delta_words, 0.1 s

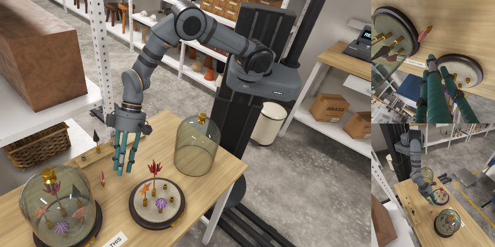R -139 647 492, -9 85 -52, 0 52 85, 35. Base. Camera 759, 8 65 76, 99 -12 0

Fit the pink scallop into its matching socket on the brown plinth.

R left 16 down 1 away 1 tipaway 10 ccw 10 tipleft 6 B500500500
